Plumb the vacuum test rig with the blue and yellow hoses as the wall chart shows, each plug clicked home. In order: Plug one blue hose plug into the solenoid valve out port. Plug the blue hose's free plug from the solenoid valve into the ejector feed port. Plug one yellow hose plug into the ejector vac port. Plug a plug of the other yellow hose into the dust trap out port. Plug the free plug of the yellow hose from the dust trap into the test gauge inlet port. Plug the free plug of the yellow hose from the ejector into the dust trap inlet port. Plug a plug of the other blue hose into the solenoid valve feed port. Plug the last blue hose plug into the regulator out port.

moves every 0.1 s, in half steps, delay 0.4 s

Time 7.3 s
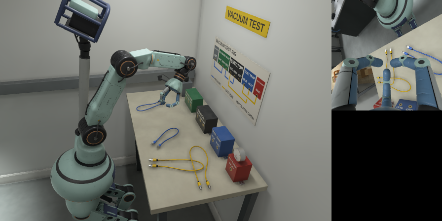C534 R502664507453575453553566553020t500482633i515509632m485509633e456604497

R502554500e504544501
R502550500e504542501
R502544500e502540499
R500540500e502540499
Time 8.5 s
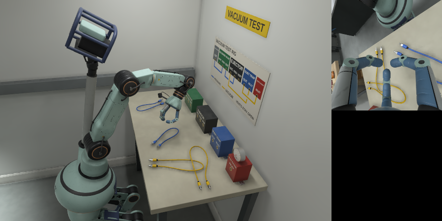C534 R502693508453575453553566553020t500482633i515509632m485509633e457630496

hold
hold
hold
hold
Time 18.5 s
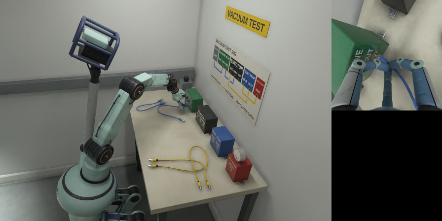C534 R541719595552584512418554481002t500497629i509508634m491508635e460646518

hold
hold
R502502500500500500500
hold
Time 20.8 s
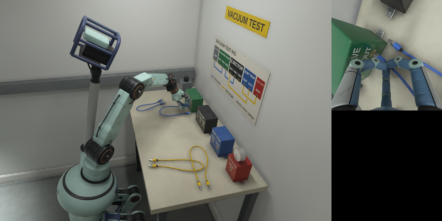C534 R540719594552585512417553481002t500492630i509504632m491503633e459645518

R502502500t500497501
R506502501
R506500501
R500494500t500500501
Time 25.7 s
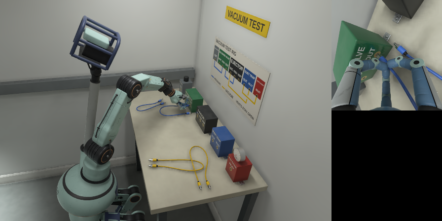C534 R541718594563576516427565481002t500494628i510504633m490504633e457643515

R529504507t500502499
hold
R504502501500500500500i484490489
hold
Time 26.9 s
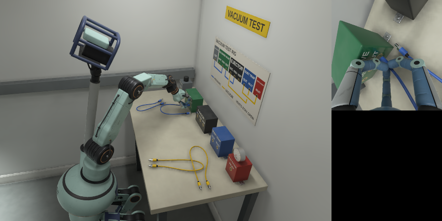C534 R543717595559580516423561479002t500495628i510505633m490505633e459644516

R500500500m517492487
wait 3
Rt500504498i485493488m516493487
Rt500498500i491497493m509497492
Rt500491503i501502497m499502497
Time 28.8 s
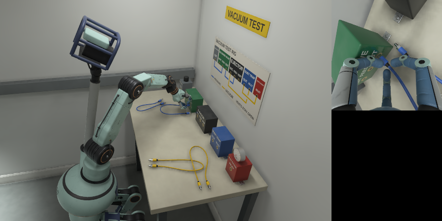C534 R543718595559579516424561479019t500484631i515509633m484509632e459644516

R469470493501502494500t500502499
R471478493503504488500
R488502497503504486500
R505520503505504489500t500502499
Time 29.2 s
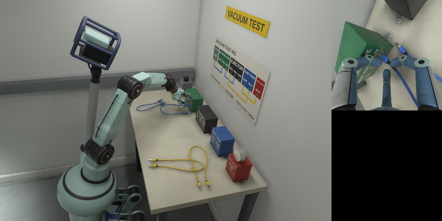C534 R540713594559579516424561479022t500479634i515509633m484509632e456641513

R507518504
R504508501501502496500
hold
hold
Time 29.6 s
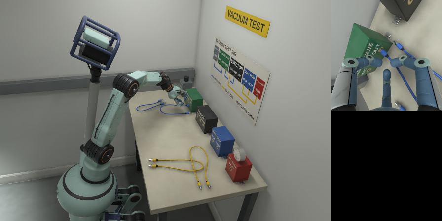C534 R536711593565574516428568482021t500481633i515509633m484509632e454639512

hold
R510502502500498500500
R522506503500496500500
R526508504500496500500
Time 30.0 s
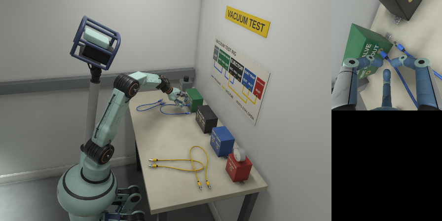C534 R537713593568572516430570484020t500482633i515509633m484509632e454640512

R524508504500496500500
R516514502
R508520502
R503516503
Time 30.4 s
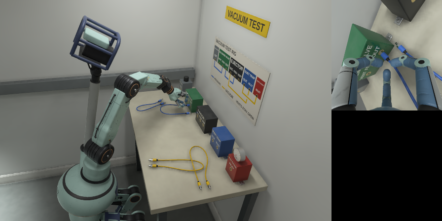C534 R540714594567572517430569482020t500482633i515509633m484509632e455641513

R500508500
Rt500499500
hold
Rt500505500i495497499m504498500
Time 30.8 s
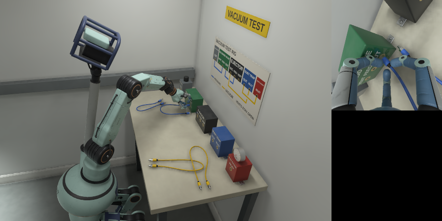C534 R543717595567572518430569481020t500483632i515509633m484509632e457642515

Rt500505500
Rm504497500
Rt500504500i496498500m504497500
Rt500504500i496498500m504497500
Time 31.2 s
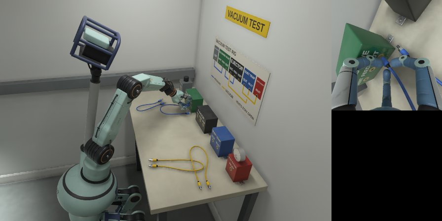C534 R543717594567572518431569481020t500482632i515509633m484509632e457642515

Rt500504500m501500500
Rt500501499i498499498m503498498
Rt500505496i492495494m509495494
R502502500t500507495i489494492m512493492
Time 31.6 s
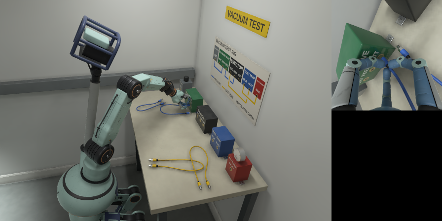C534 R543717595567572518431569481008t500488632i510506632m489507633e457642515

hold
Ri489494491m512493491
Rt500504498i487494490m513494490
Rt500505497i486493489m514493489
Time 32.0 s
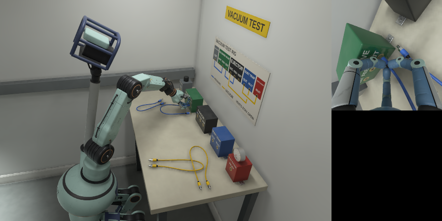C534 R543717595567572518431569481007t500490631i510505633m489506633e457642515

Rm515493489
hold
hold
R502500500501500496500
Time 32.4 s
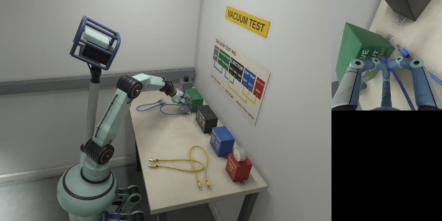C534 R543717595567572518430569481002t500495629i509504633m489505633e457642515

R503502503501502494500
R507502504
R512500503
R518500504
R523502506
Ri485491489m515491488
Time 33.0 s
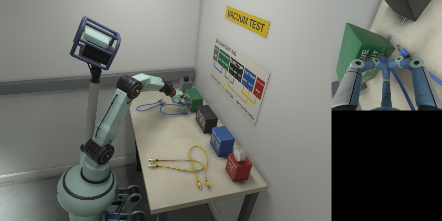C534 R543718595569570518432571482002t500495629i509505633m489505633e457643515

hold
hold
R523502506
R527502507
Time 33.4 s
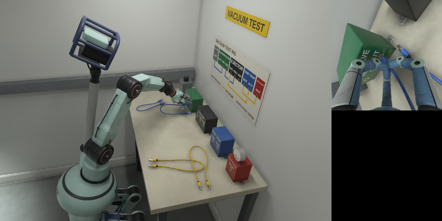C534 R544717595569570518432571482003t500497628i510507632m490507633e457643515

Rm515490489
Rt500502499
hold
hold
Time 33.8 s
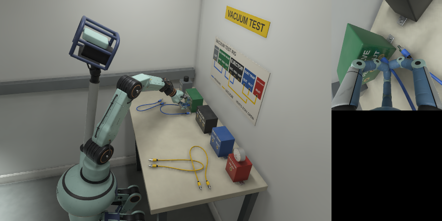C534 R544717595569571518432571482003t500497627i510508632m489508632e458643516

R530504505
R534504506
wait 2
R535506508
R539506509
hold
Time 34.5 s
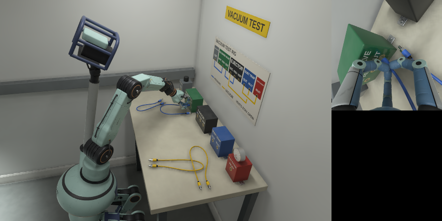C534 R544717595569571518432571482004t500499627i510509631m489510632e458643516

hold
R520506503
R504506499
R500506498
R500504498
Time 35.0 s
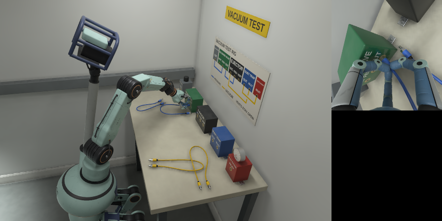C534 R545717595569571518432571482005t500499627i511510631m489511631e458644516

R502502499
hold
hold
R500502500
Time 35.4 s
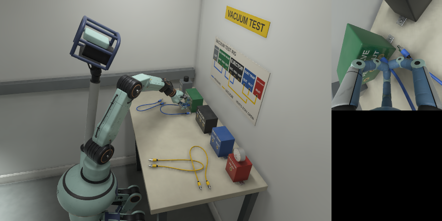C534 R543717595569570518432571482002t500496628i509505633m489506633e457642515

R494502499
R488500497
R482500496
R479500495
R479498495t500507496i485494488m515494488
R481500495i485494488m514495489
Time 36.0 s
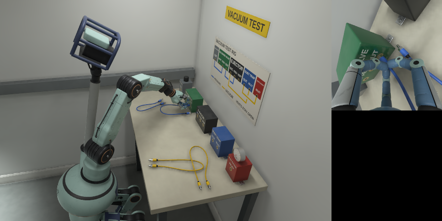C534 R543718594569570518432571482002t500495629i509504634m490504634e456642514

R484500496t500508495
R490500498
R494500499500500500500
hold
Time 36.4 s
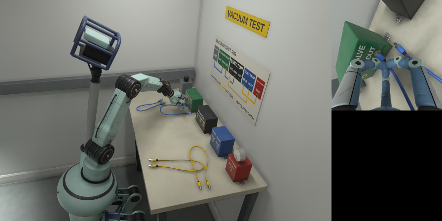C534 R539718594569570518432571482000t500494631i508502633m492502632e455640513

hold
R500500500i486494489
hold
hold
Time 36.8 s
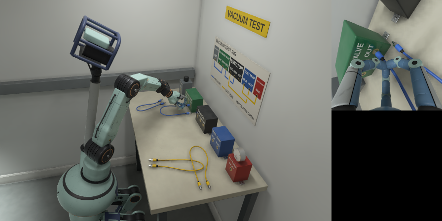C534 R538718593569570518432572483000t500494631i507502632m492502632e454640513

hold
hold
R492482498m513495490
R484464500500494500500t500502497i493498493m507498494
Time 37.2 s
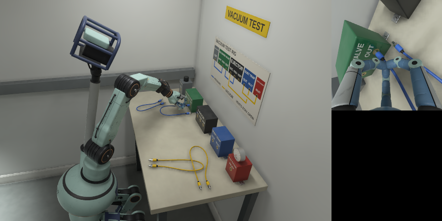C534 R538718593569570518432571483000t500494631i507502632m493502632e455640513

R471454508499470504500t500493501i503503499m497503499
R463456518496448507500t500488502i509506500m491506500
R463468526496442507500m492506501
R467484533499446506500
R483498529499462504500i503502501
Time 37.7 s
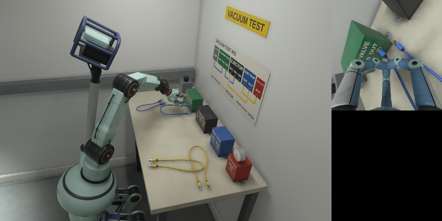C534 R534711594566571524433570476000t500493630i507503632m493503631e452637508

R495504521500478502500
R501506513
R502504507500496500500
hold
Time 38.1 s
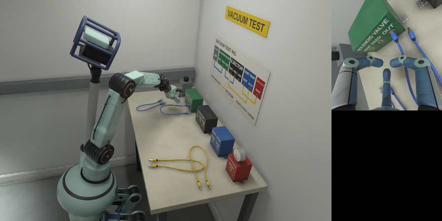C534 R527707600551574544445567451019t500482633i515508632m485509632e450635503

R500502502
hold
hold
hold
